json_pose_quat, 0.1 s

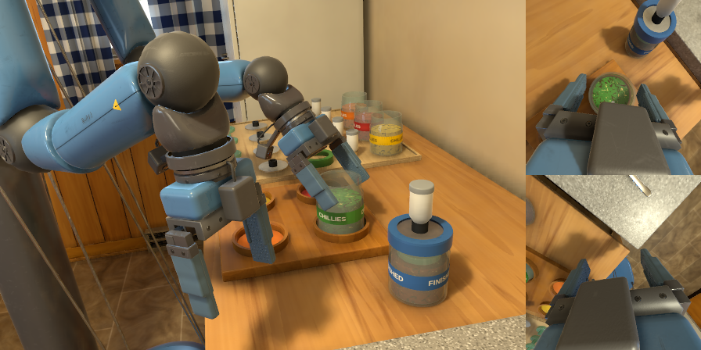R 371 -431 125, 11 -8 -99, -60 -80 0, 94. L 540 -189 100, 48 -42 -77, -66 -75 0, 94. Base. Camera 416 -825 410, -1 92 -39, 99 -4 -10
{"right": {"position": [0.371, -0.431, 0.125], "rotation": [0.022, 0.947, -0.315, 0.067], "gripper": 0.094}, "left": {"position": [0.540, -0.189, 0.100], "rotation": [0.121, 0.879, -0.332, 0.320], "gripper": 0.094}, "base": [0.000, 0.000, 0.000]}

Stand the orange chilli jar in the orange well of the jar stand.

{"right": {"position": [0.370, -0.430, 0.125]}, "left": {"position": [0.542, -0.182, 0.137], "rotation": [0.118, 0.882, -0.324, 0.321]}}
